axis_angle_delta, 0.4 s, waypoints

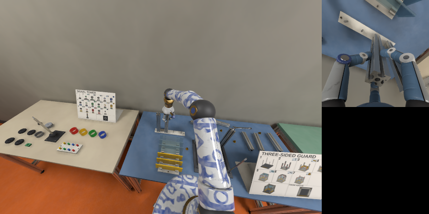R 613 205 186, 0 1 -100, 0 100 1, 23, tips 0 -16 143, 20 9 145, -20 8 145. Base. Camera 23 165 854, 73 12 -67, 16 -99 0

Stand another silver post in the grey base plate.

position: 0.0 0.0 0.5; rotation: -0.98 -0.03 0.17 0.3; gripper: 0.8; thumb: 0.0 1.7 -1.0; index: -3.1 -1.4 -2.0; middle: 3.0 -1.4 -2.0
base: 0.0 0.1 0.1
